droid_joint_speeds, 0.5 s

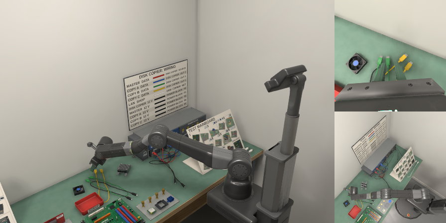R joints -38 79 24 -7 47 13, 795 468 78, 44 23 -87, 48 -88 1, 25. Torso joints 536. Base. Camera -664 1061 1189, 69 -57 -44, -65 -76 -4

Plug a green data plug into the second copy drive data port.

[-0.01, 0.09, -0.11, 0.02, 0.00, -0.02, 0.77, 0.000, 0.000, 0.000, 0.000]
